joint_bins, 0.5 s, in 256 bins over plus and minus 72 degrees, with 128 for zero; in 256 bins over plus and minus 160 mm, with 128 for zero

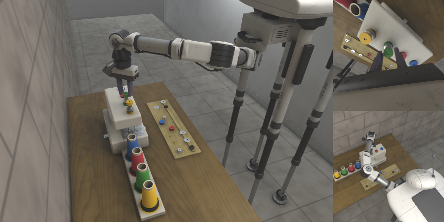R joints -41 111 93 82 69 90 -90, 815 -17 242, 1 0 -100, 76 -65 0, 33. Torso joints 580. Base. Camera 949 869 775, -27 -77 -58, -94 33 0

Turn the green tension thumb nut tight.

128 128 128 128 128 128 25 52 128 128 128 128
